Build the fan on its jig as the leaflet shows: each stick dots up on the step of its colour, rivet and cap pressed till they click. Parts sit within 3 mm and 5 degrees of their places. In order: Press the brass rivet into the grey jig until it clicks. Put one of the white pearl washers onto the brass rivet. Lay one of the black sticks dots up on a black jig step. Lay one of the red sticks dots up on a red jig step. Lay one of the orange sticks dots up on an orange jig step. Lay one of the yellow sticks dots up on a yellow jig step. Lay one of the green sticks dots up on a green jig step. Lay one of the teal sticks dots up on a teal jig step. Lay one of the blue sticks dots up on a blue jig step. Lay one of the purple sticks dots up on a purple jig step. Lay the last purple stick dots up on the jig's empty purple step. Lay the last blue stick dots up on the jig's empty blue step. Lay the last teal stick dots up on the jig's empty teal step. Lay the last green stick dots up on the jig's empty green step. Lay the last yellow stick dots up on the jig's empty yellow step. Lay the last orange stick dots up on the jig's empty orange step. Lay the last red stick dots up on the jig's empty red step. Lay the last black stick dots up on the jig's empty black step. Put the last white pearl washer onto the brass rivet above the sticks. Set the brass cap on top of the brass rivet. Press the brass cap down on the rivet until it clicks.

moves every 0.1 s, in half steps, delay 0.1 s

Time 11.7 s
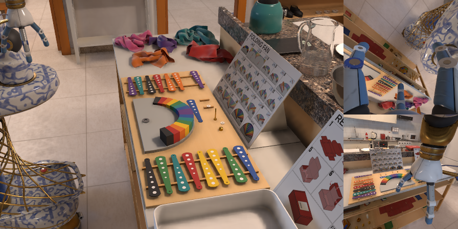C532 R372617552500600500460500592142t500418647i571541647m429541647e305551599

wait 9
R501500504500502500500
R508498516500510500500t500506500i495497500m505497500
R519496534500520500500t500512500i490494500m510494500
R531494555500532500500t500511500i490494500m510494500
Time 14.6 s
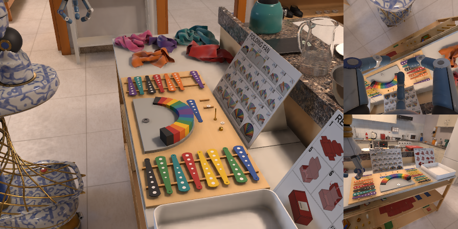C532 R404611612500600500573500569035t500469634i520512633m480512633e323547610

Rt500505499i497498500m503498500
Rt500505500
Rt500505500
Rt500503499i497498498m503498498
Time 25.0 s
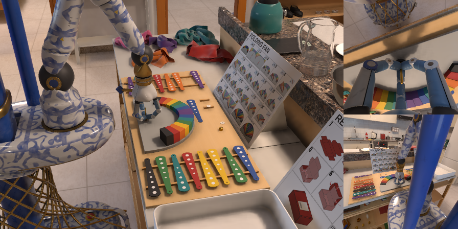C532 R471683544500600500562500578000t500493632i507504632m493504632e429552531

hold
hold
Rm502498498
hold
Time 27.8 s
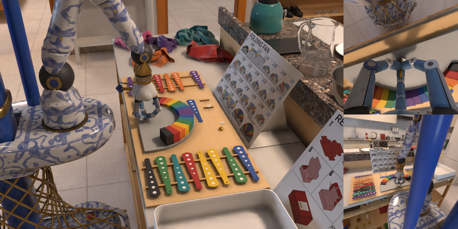C532 R471681544500600500562500578001t500492633i508504633m493504632e428551531

R515448499500504500500t500499500i501501500m498501500
R547454500500512500500t500498499i502501499m497501500
R581468500501522502500t500498499i502501499m497502500
R610484498499530503500t500492499i506504500m493504500
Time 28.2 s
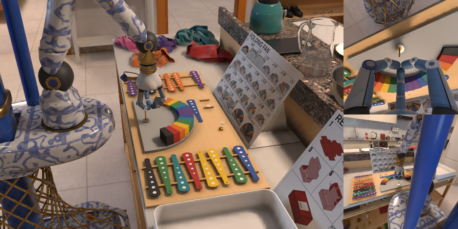C532 R478671544500600500568499574005t500490634i510505633m491505632e422549530

R625496498500536500500i505503500m495503500
R633500497499538498500
R635500497499538498500
R636502499499538498500
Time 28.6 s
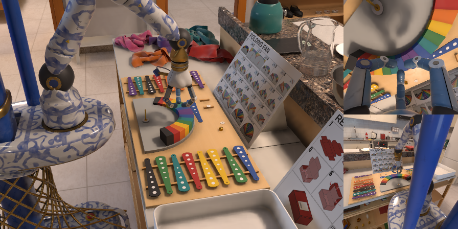C532 R506669544499600500585501553018t500483633i515508633m486508632e440556531

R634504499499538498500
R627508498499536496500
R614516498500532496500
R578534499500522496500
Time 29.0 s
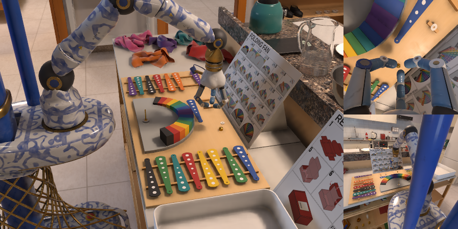C532 R534671543499600500596501528018t500483633i515508633m485508632e460571534

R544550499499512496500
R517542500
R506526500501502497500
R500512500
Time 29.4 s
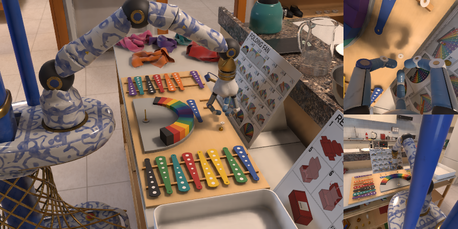C532 R543679543499600500598501520018t500483633i515508633m485508632e469582535

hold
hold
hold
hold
